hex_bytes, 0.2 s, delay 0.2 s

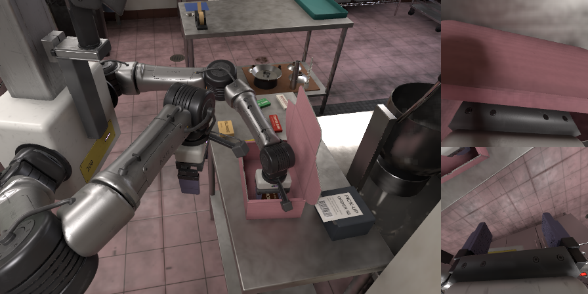R -54 504 458, 0 100 0, -14 0 -99, 94. L 152 762 585, 0 100 4, -100 0 -5, 58. Base. Camera 778, 0 69 73, 100 0 0

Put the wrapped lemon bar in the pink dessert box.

8008008008008008000007FE8007C18008008004A5800800800
